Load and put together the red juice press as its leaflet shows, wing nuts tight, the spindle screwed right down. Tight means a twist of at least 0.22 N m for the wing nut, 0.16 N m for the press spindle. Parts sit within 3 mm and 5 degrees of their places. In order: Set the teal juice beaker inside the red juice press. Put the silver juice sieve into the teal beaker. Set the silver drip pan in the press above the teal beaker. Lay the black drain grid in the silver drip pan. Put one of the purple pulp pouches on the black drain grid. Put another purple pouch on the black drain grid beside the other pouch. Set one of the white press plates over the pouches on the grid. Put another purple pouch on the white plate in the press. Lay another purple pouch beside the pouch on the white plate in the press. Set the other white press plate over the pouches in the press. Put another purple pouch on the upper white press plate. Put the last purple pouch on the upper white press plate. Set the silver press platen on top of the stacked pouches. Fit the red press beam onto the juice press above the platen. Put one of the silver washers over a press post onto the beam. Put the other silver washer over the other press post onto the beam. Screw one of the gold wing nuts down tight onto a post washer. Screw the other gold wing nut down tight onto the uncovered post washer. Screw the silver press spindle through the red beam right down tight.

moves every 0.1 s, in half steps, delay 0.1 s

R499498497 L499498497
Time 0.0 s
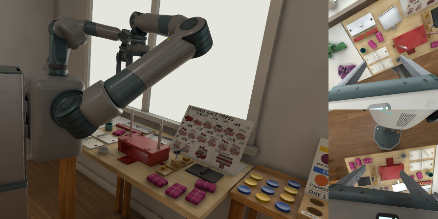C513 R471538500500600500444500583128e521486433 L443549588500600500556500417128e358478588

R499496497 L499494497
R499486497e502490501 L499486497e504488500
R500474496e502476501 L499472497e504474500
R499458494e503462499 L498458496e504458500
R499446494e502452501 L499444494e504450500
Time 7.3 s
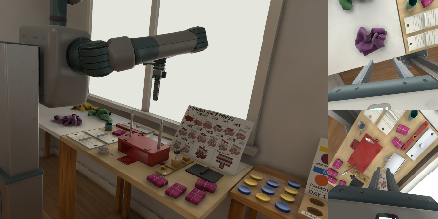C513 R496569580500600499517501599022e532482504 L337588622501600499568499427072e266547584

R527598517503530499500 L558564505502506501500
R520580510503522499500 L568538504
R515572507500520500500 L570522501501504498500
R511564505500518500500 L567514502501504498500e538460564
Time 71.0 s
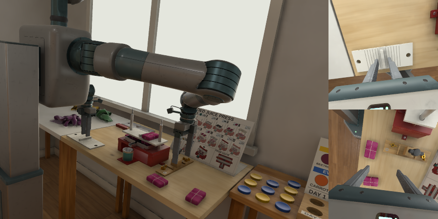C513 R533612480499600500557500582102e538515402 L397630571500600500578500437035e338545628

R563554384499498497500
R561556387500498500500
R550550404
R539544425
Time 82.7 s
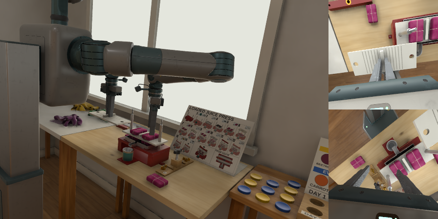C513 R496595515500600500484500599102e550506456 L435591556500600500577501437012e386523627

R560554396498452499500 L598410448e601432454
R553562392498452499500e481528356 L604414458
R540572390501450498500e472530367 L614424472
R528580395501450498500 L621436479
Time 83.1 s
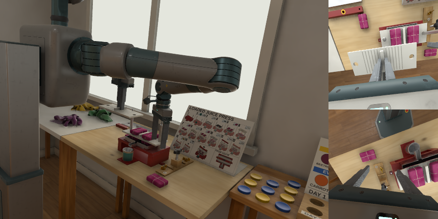C513 R506605498500600500457500590102e548512432 L452577547499600500577501437012e405513619

R514586401501450498500 L630458484
R504588406498452499500 L633474486
R499578422498460499500 L623490487
R496566439498468499500e481526455 L606502488
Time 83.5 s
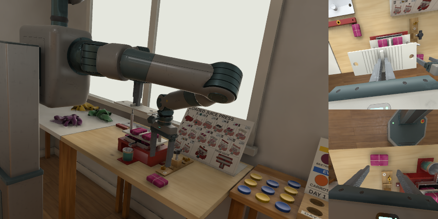C513 R509619482500600500434500575102e543517414 L474570544499600500577501437012e417507610

R494556464 L571516492
R494550482500490500500 L537526497
R496534495 L512524503
hold
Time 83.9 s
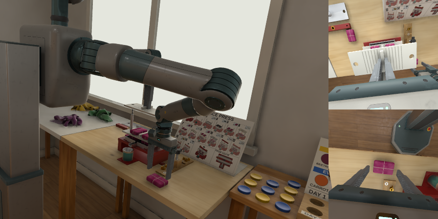C513 R509629476500600500426500567102e541521409 L486573543499600500577501437012e425508603

hold
hold
hold
hold
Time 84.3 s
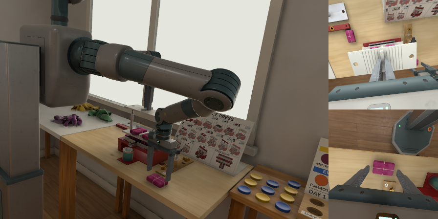C513 R508630476500600500426500567102e541522410 L486574543500600500577500437012e425509603

hold
R496498502
L494498501
R494498501
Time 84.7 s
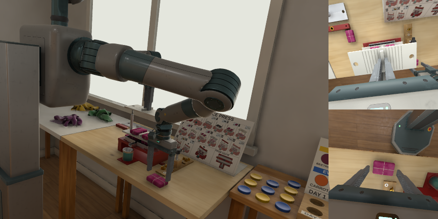C513 R508630476500600500426500567102e541522410 L486574543500600500577500437012e426509603

hold
L496496500
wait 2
L496510500
L497522498
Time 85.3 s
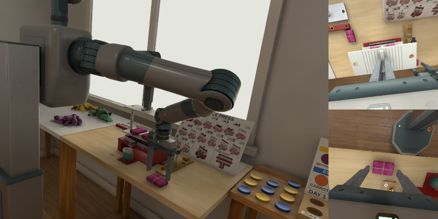C513 R508630476500600500426500567102e541522410 L486574544500600500577500437012e425509603

L497540498
L497546498
L496546500
L496538500
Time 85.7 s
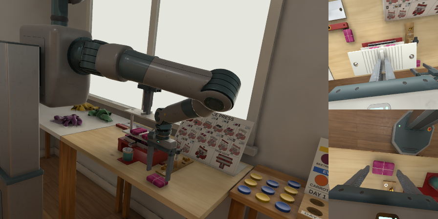C513 R508630476500600500426500567102e541522410 L486581543500600500577500437012e425513603

L496526500
hold
hold
hold
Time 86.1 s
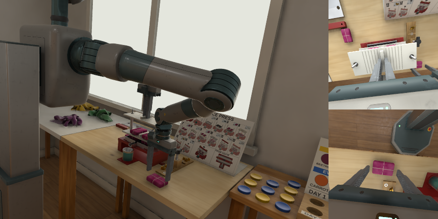C513 R508630476500600500426500567102e541522410 L486586543500600500577500437012e425517603

hold
L496514500
R497500501 L496536500
R497512501 L496562500
R497526501 L497578501
